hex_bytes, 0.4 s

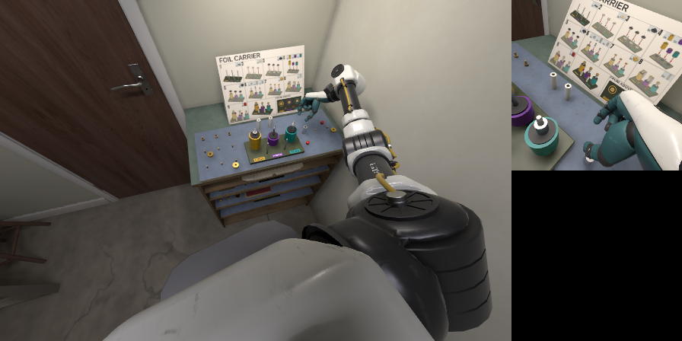R 218 558 629, -31 93 -20, -54 0 84, 19, tips 15 23 125, 15 70 126, 6 44 73, -10 41 65, -21 39 59. Base. Camera 672, 0 86 52, 100 0 0

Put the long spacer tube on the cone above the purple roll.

6EB74092E7CA821873CDB80080080080080080080280280E800800800800800800800800800
